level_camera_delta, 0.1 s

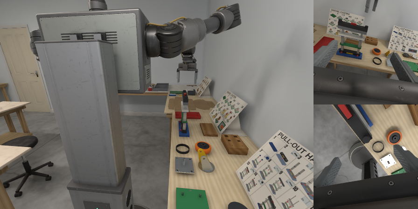R 202 167 960, 0 100 0, 86 0 -51, 110. L -238 171 1025, 98 15 -11, -11 0 -99, 110. Base. Camera 1353, -1 33 95, 100 2 0

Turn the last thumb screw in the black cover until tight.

done
